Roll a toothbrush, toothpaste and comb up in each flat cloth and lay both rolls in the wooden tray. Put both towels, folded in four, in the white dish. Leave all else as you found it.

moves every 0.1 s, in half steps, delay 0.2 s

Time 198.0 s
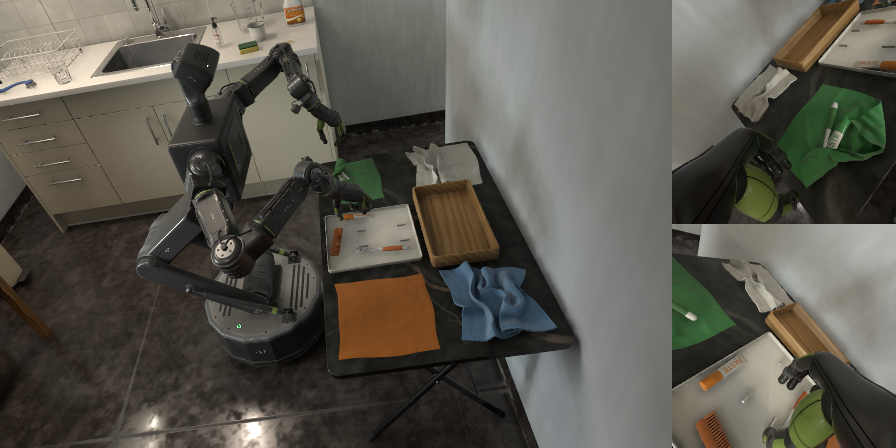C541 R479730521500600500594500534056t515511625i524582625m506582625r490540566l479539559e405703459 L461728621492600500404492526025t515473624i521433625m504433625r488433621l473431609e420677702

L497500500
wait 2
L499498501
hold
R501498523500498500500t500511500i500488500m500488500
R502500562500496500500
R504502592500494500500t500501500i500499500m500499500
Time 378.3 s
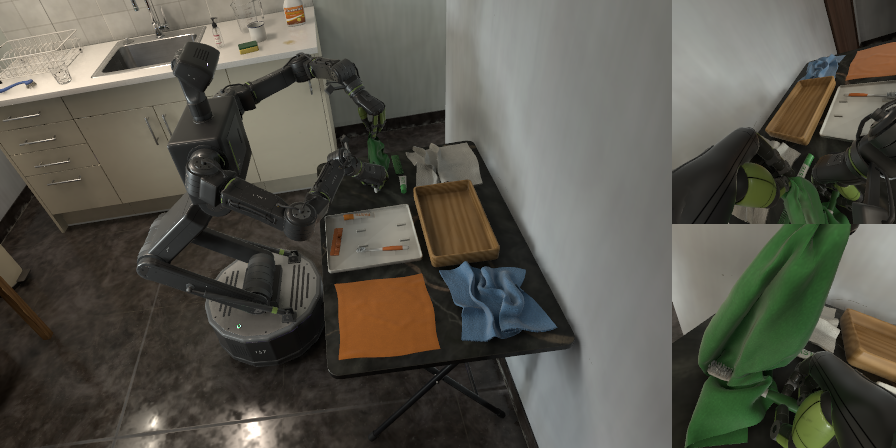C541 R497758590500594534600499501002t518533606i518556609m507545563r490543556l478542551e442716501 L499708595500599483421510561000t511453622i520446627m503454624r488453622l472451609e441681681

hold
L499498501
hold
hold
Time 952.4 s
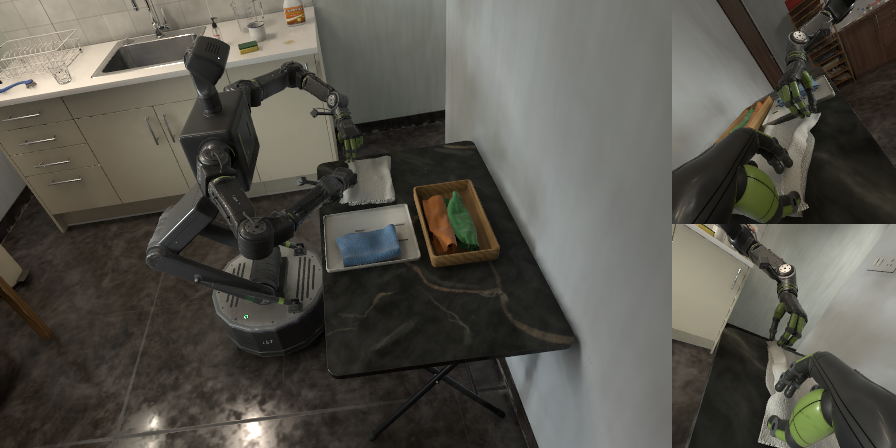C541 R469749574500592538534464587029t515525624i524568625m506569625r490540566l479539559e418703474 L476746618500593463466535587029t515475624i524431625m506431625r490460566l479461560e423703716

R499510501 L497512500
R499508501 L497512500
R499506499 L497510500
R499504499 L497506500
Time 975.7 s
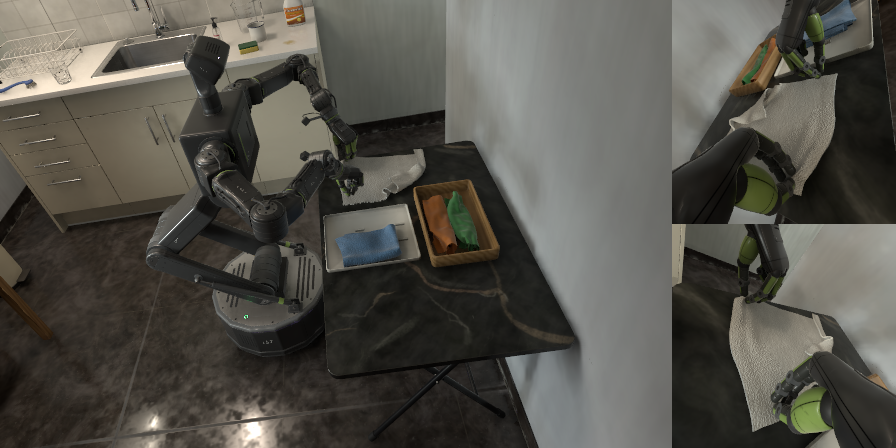C541 R475745569500600501567499574000t515541624i523552626m506553625r490540566l479539560e428694479 L473744620500600500429500571000t516459622i524444625m506443625r490457556l478458551e432692711

Rt501505498i499497499m500498499r500500497l501501497
Rt501502500i500498500m500499500r500500497l501501497
hold
hold
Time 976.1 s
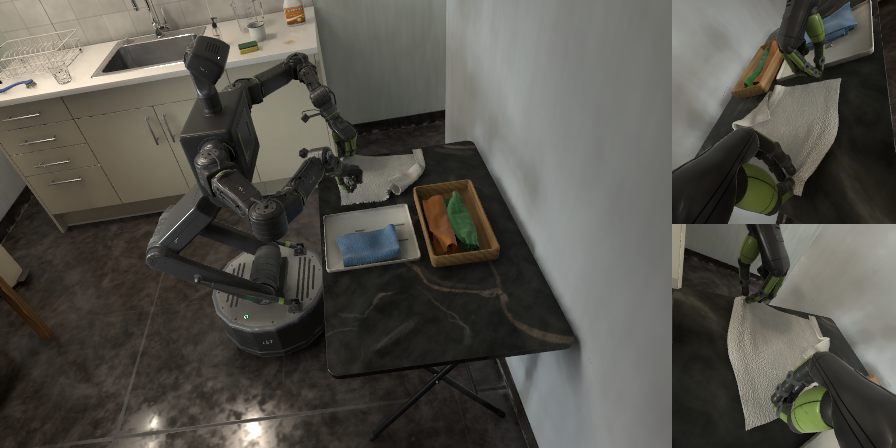C541 R475744568500600501567499574000t515543623i523551625m506551625r490540562l479540556e428693479 L473743620500600500429500571000t516459622i524444625m506443625r490457556l478458551e432692711

R496500504t500500499i500501499m500502499r500501500
R493502507t500491500i501509500m501510500r500500502l500500502
R490504510t500483500i500512499m501518501l501498503
R490504510t500483501i500514501m500516501r500500502
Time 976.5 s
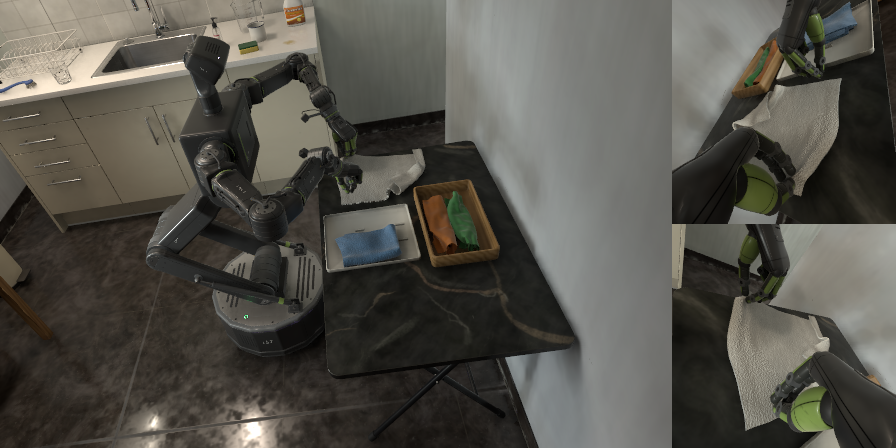C541 R474744569500600501567499574000t515542624i524551625m506552625r490540561l479540555e428693480 L473743620500600500429500571000t516459622i524444625m506443625r490457556l478458551e432692711

R492506509i499512500r500500502l500499502
R495508506t500495500i500508500r500500502
R496508504r500500502
R496508502r500500502l500500501
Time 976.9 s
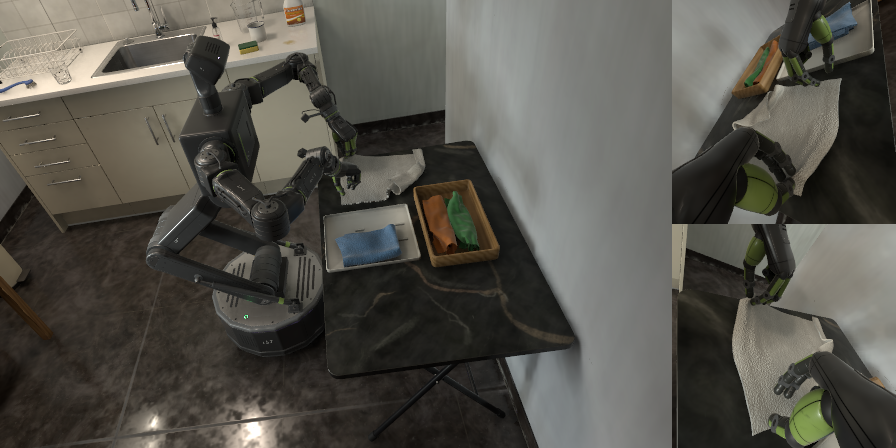C541 R473746571500600501567499574028t515525625i524567626m506569626r490540564l479538558e429694480 L473743621500600500429500571000t516459622i524444625m506443625r490457556l478458551e432692711

R496510502
R497514500l500501501
R499514501
R500514500
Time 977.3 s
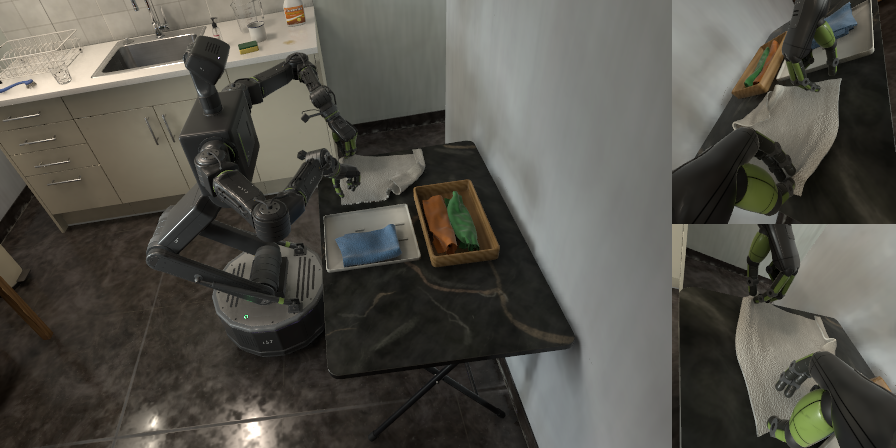C541 R472748571500600501567499574031t515524624i524570625m506570626r490540566l479538559e429696481 L473743621500600500429500571000t516459622i524444625m506443625r490457556l478458551e432692711

R500514500
R497512500
R497510500
R497510500
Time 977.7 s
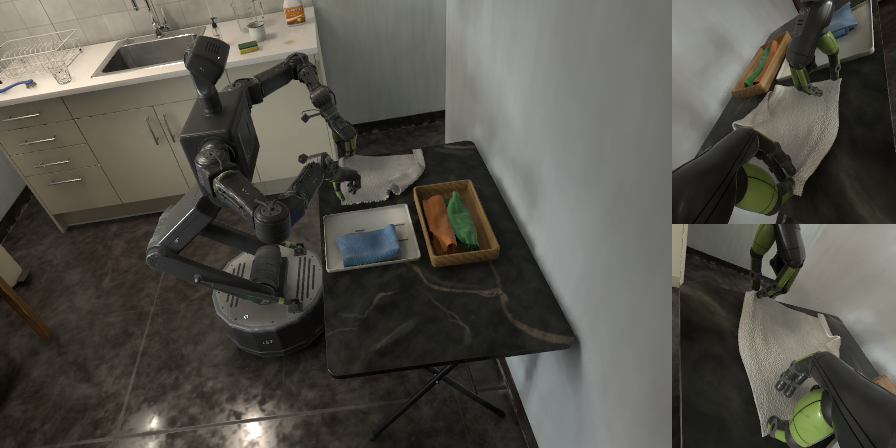C541 R472752571500600501567500574031t515524624i524570625m506570626r490540566l479539559e429698481 L473743621500600500429500571000t516459622i524444625m506443625r490457556l478458551e432692711

R500506500
R500504500499500501500
hold
hold
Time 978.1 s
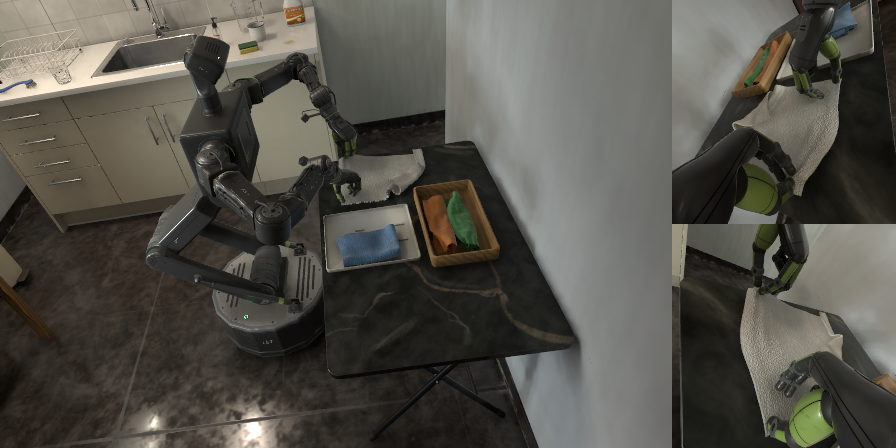C541 R472753572500600501567499574031t515524624i524569625m506569625r490540566l479539559e429698481 L473743621500600500429500571000t516459622i524444625m506443625r490457556l478458551e432692711

R497504497505500494500i500501501
R496504496510500490500t500505500i500496501m500497500
R497504497507500493500t500502500i500501500m501500500
Rt501508499i499497499m500496499r500500499l500500499
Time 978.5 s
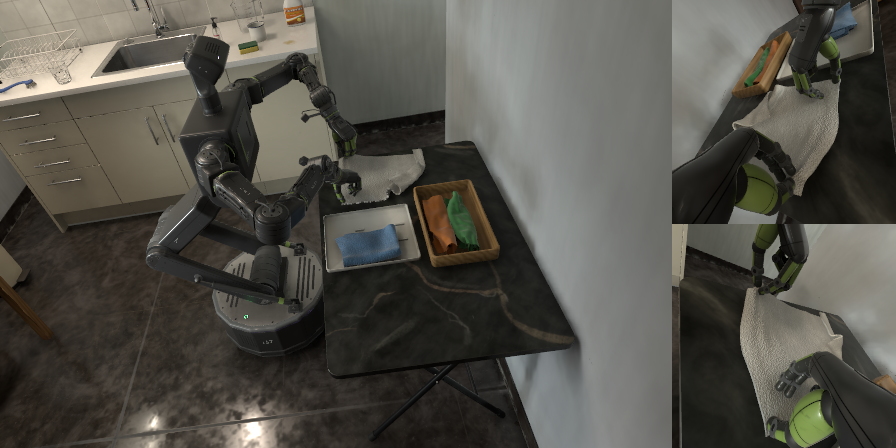C541 R472753572503600503567496574031t515524624i524570625m506569625r490540566l479539559e427699479 L473743621500600500429500571000t516459622i524444625m506443625r490457556l478458551e432692711

Rt501514497i499494498m500493498r500500497l500500497
Rt501517496i499492498m499492498l501500497
R497504500r500500497
Ri500496499m500496499r500500497l501501498 Li498506498
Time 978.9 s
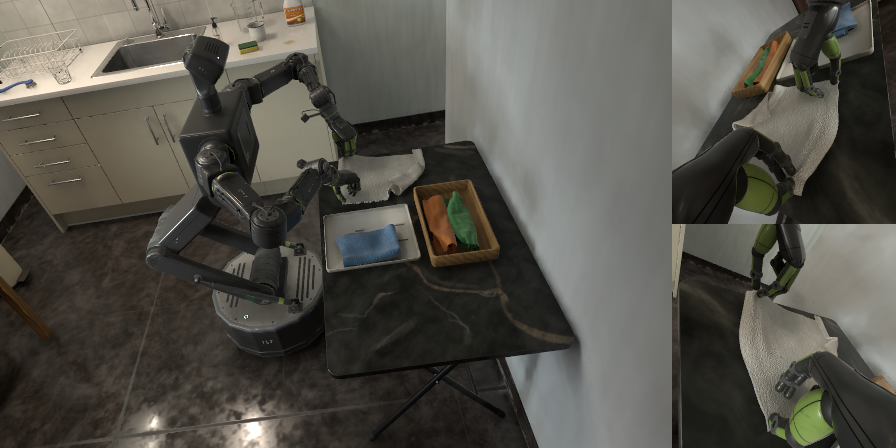C541 R473753571505600505567493574016t516534623i523565625m506564624r490540564l479539558e427699479 L473743620500600500429500571000t516459622i524444625m506443625r490457556l478458551e432692711

Rt500499501i500498500m500499500l500500498
Rt500495502i500500501m500500501r500500497l500500498
Rt500500501i500497500m500498500r500500497l500500498 Lt501490497
Rt500505498i500495499m500496499l500501498
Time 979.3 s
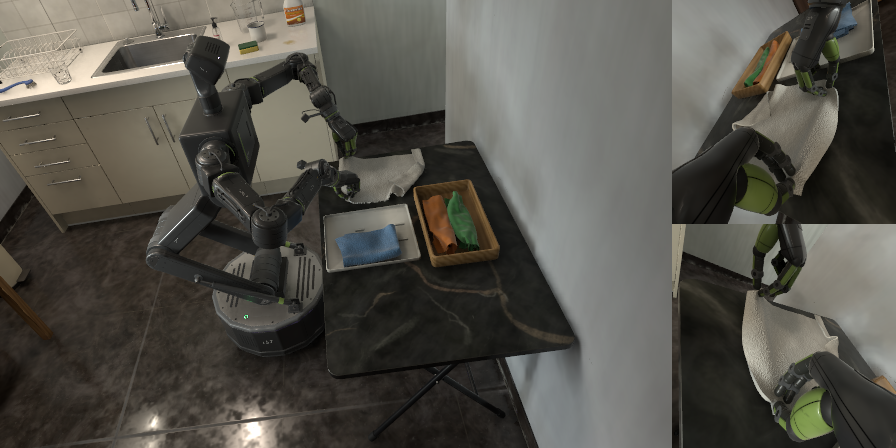C541 R472754572505600505566493574004t516541621i523561624m506560623r491540561l479540555e427700479 L473743620500600500429500571000t516459622i523444625m506443625r490457556l478458551e432692711

Rm500495499r500501498l500501498
Rt500505498i499496499l500501498 Lm500506497
Ri499496499r499501498 Li499507498
Rt501504499m500497499r499501499l500501499
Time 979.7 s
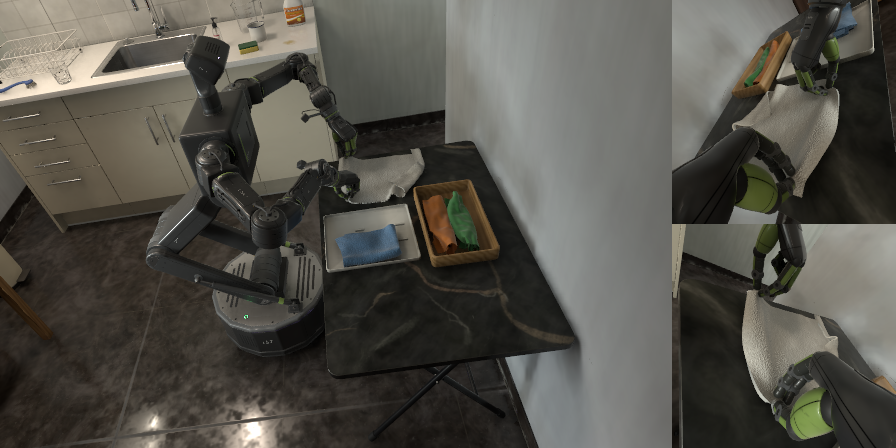C541 R472754572505600505566493574000t516544620i523558624m506557623r491540558l479541552e427700479 L473743620500600500429500571000t516458623i523444625m506444625r490457556l478458551e432692711

Lm500505498
Ri500496499r500502499 Lt501493497
Rt501505499 Lt499504503i501502501m501500503r500503510l501503509
Rm500497499 Lt499503503m500500503
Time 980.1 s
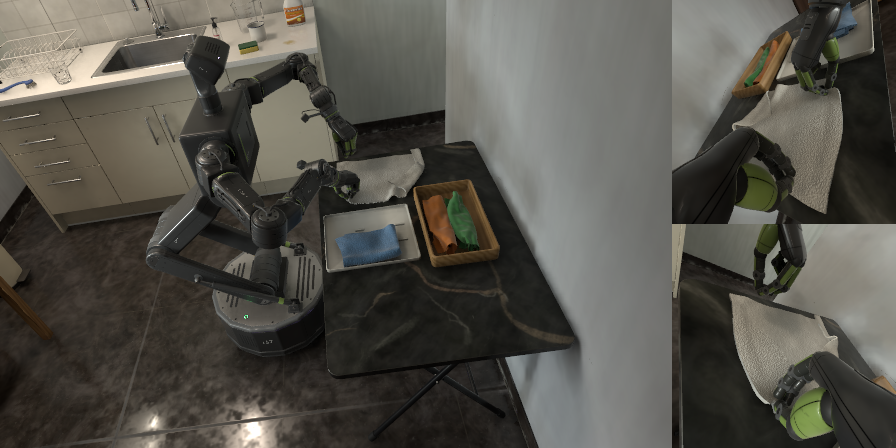C541 R472754572505600505566493574000t516544621i523558624m506555623r490541557l478542551e427700479 L473743621500600500429500571000t516455622i523446624m506448623r490457556l478458551e432692711

Ri499496499 Li501503501m500502502
Ri499495499 Lt500498499i500502499m500502499
Rt501506498m500496499 Lt501491497i499506498m500505498r500500499l500500499
Lt501485494i498508497m499508496r500500497l501500497
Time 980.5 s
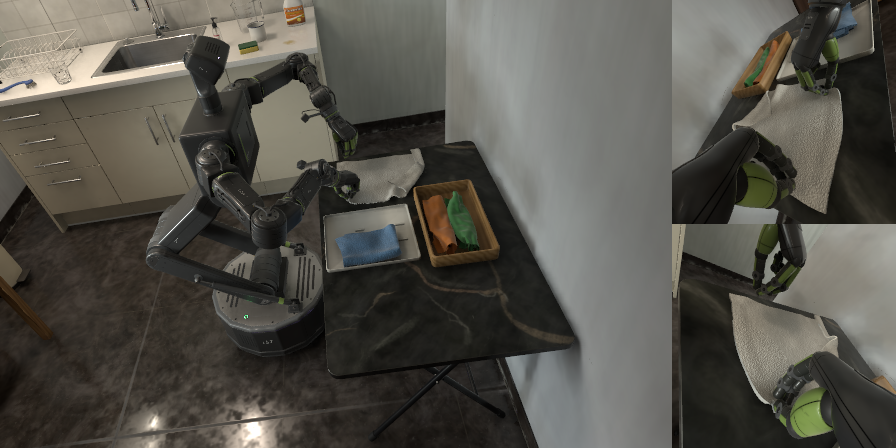C541 R472754571505600505567493574000t516544621i523558624m506555623r490543556l478542551e427700479 L473743621500600500429500571000t515459625i524447626m506448626r490460565l479461559e432692711

Ri499495499 Lt500491497i499505498m500504498
R499498499 Lt500497499i499502499m500502499r500500497l501499497
Rt501506498i499495499m499496499 Lr500500497l500500498
Ll500500498
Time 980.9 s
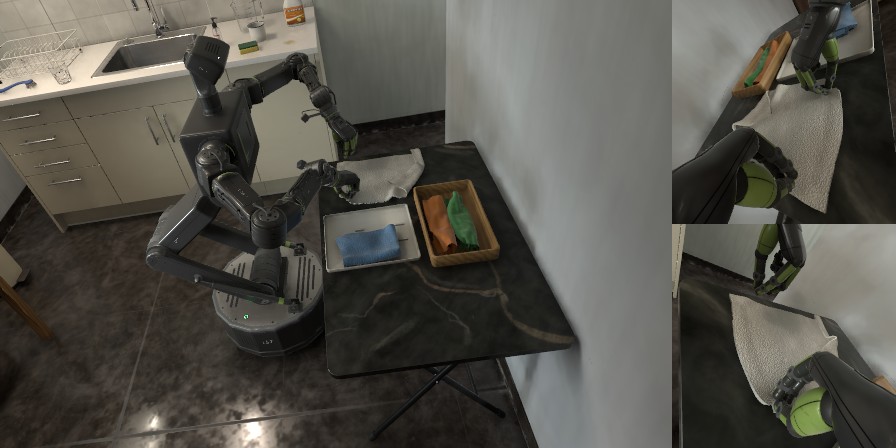C541 R472754571505600505567493574000t516546621i523556624m506554623r490543556l478542551e427699479 L473743621500600500429500571000t515457624i524449625m506449625r490460563l479461557e432692711

Lm500502499r500499498l500499499
Rt500505498i500495498m500497498 Lr500499499
Lr500499500
R499500501t500499500i500499499m500501499r500500501l500500501 Lt500501500i500499500m500498500r500500501l500500501
Rt499488503i500508501m501509502r500497503l501499504 Lt500510501i501491501m500489501r500501504l501501502
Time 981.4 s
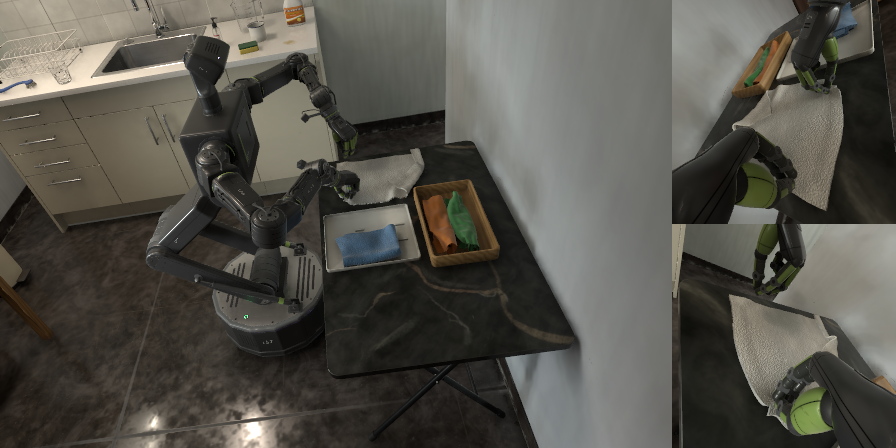C541 R472754571505600505567493574000t516547621i523554624m506552623r490543556l478542551e427699479 L473743621500600500429500571000t515457624i524449625m507449625r490459560l479460555e432692711

Rt499479504i501512501m501514503r500498506l501498507 Lt500517500i500484500m500486500r500501505l500502503
Rt499478503i501514501m501515502l500498504 Li500485500m500485500l500502503
Rt500480502i500512500m500511501r500500503 Ll500500502
Rt500484501i499507500m500508500r500500502l500500502 Lr500500501l500500502
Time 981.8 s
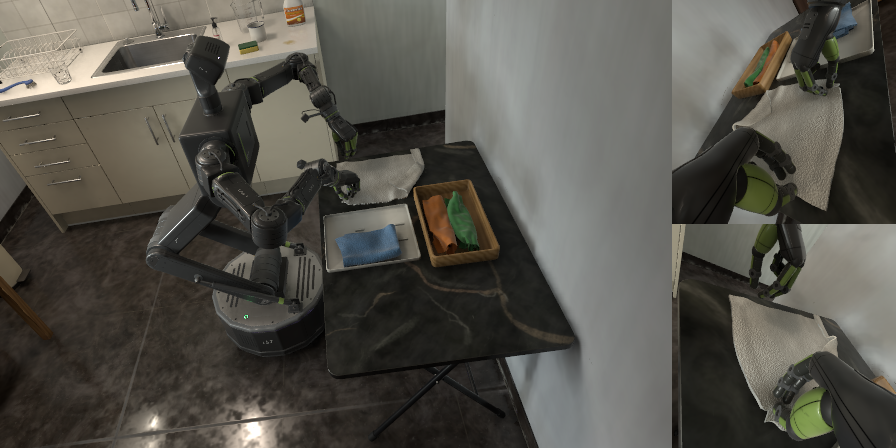C541 R472753572505600505567493574015t515534623i524564625m507564625r490540561l479540557e427699479 L473743621500600500429500571020t515471624i524435625m507436625r490460565l479461558e432692711

Rt500487502i500501501m500503501r500500502 Lt500502500
Rt500489502i500498501m500499501r500500502 Ll500500501
Rt500501501i500501500m500499500r500500503
Rt501511499i499498499m500496499r499500500l501500499
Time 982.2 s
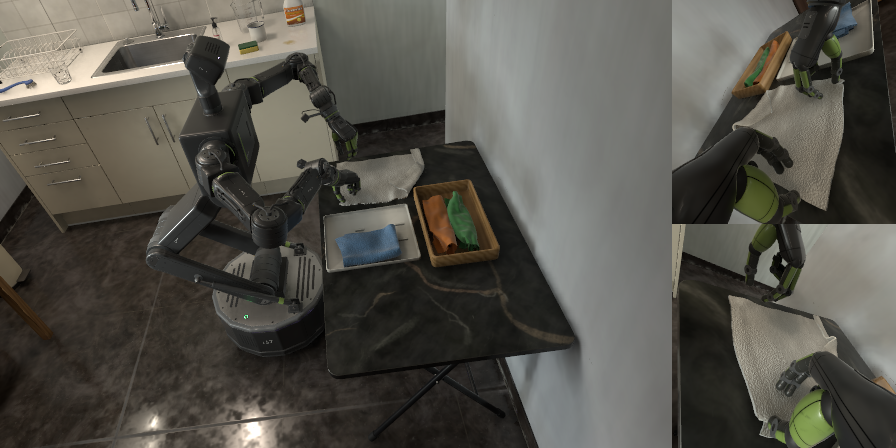C541 R473753572505600505567493574033t515523624i524570626m507570626r490540564l478540558e427699479 L473743621500600500429500571028t515475624i524432625m507432625r490460566l479461559e432692711

Rt501517497i499496499m500494498r500500497l501500497
Rr500500497
Rt501507498r500500497
Rt500499501m500499500r500500497l500500498 L499498501500498500500
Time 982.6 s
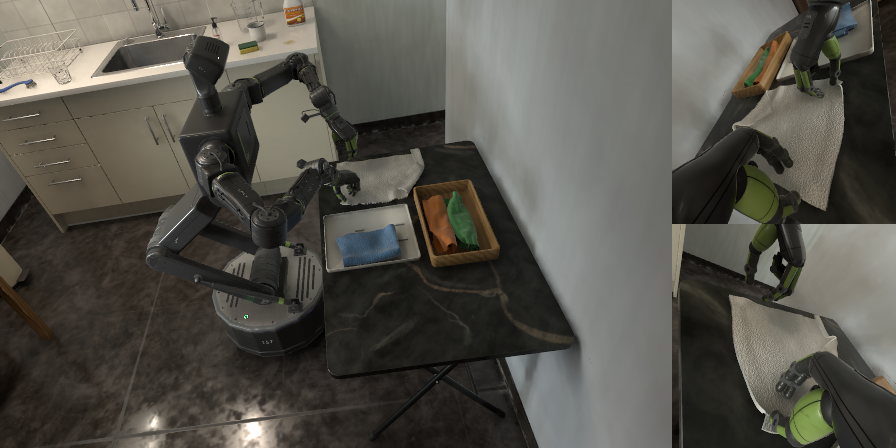C541 R472753571505600505567493574014t515536622i523567625m506565624r490540562l479540556e427699479 L473743620500600500429500571028t515475624i524432625m507432625r490460566l479461560e432692711

R499490499499510501500t500496502i501500500m500500501l500500498 L497498500500488500500
R500478500496522504500t500495502i501501500m500501501r500501498 L496498499500476500500
R499470501495528506500 L496498499500470500500
R499468501495530506500t500490501i500503500m500504500r500500506l500499505 L496498499499470499500
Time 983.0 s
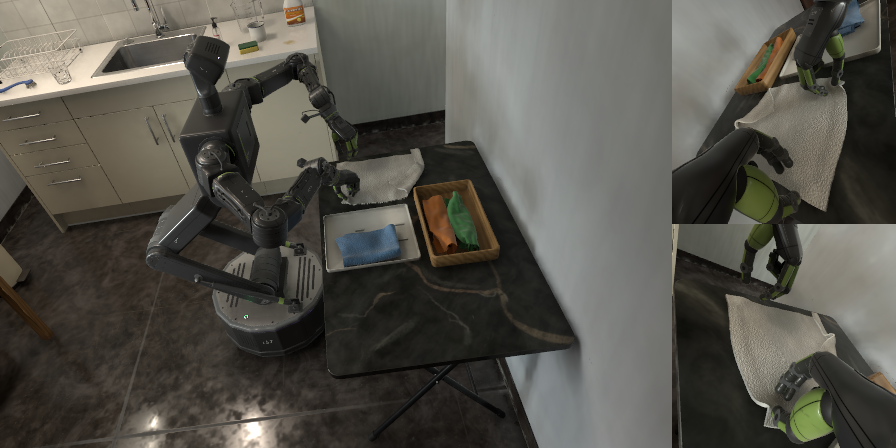C541 R472752571503600503572495569015t515535623i523566625m506564625r490540560l479540554e428699480 L472743621500600500423500564028t515475624i524432625m507432625r490460566l479461560e432692710

R499472501496532504500i500502501 L493498499499470499500
R497480500499534501500 L493498499500470500500
R496486496500534500500 L493498499500468500500
R494488492500536500500 L493500499501466499500
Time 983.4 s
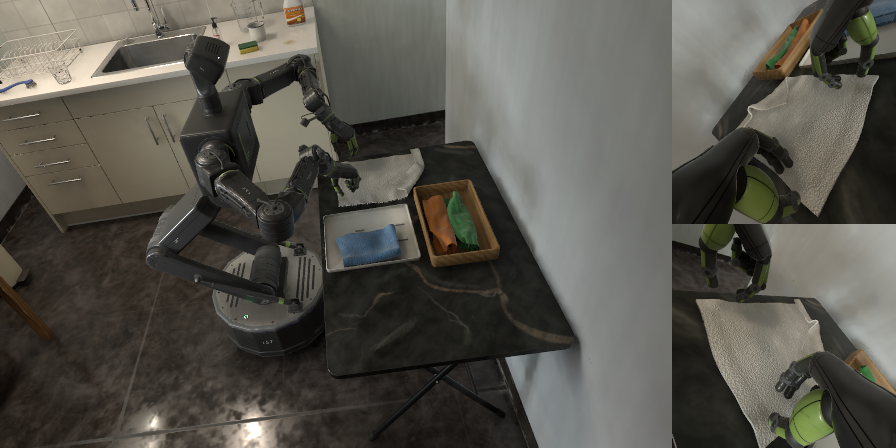C541 R472746571500600500587500549027t515526624i524569626m507568625r490540565l478539559e432698483 L472743620500600499410500544028t515475624i524432625m507432625r490460566l479461560e435693708

R494492492500536500500 L492500500501466499500e522498477
R494494492500534500500 L492500500500468500500
R496496493500522500500 L494500500500480500500
R497498497499508499500
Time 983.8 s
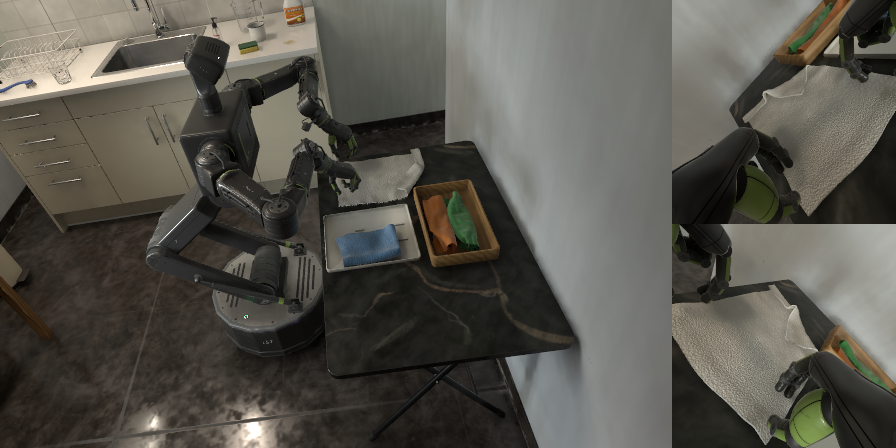C541 R471745569500600501597500524028t515525624i524569626m507568625r490540566l478539559e435698486 L470743620501600499402501520028t515475624i524432625m507432625r490460566l479461560e439694703

hold
R499498501
R499500501 L500500500
R497510500e500498500 L499510499
